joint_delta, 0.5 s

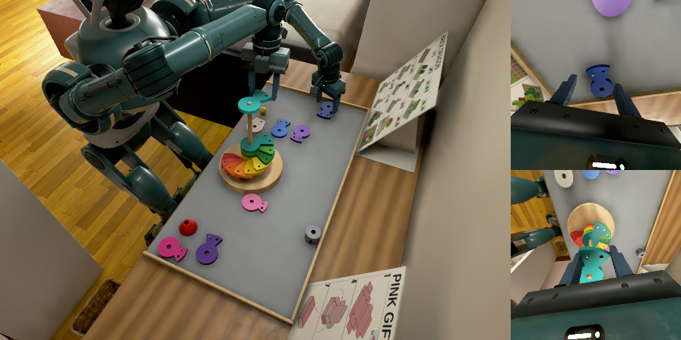R joints 122 1 -99 75 -61 99 -29, 428 35 1019, 2 -14 -99, 98 17 0, 49. L joints 100 46 -112 82 -91 78 -80, 547 323 808, 8 15 -99, -90 44 0, 67. Torso joints 270. Base. Camera 714 -606 1564, -27 57 -78, 90 43 -1

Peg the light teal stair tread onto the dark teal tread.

R476503483531480468523491 L476494496493488477505500 B500500500
